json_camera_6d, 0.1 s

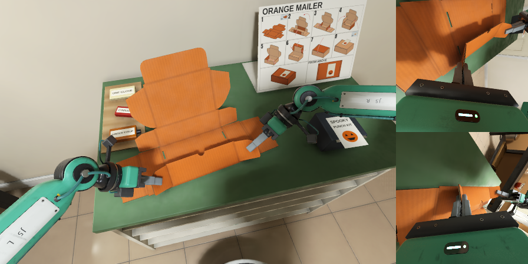R 167 47 647, -62 67 41, -41 16 -90, 2. L -117 140 586, 68 24 70, 74 -21 -64, 2. Base. Camera 612, -1 -56 -83
{"right": {"position": [0.167, 0.047, 0.647], "rotation": [0.666, 0.726, -0.171, -0.409, 0.164, -0.898], "gripper": 0.002}, "left": {"position": [-0.117, 0.140, 0.586], "rotation": [0.010, -0.946, 0.324, 0.737, -0.212, -0.642], "gripper": 0.002}, "base": [0.000, 0.000, 0.000]}

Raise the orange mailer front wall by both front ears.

{"right": {"position": [0.162, 0.043, 0.649], "rotation": [0.651, 0.671, -0.354, -0.542, 0.085, -0.836], "gripper": 0.000}, "left": {"position": [-0.116, 0.134, 0.590], "rotation": [-0.039, -0.868, 0.494, 0.760, -0.347, -0.549], "gripper": 0.000}, "base": [0.000, 0.000, 0.000]}
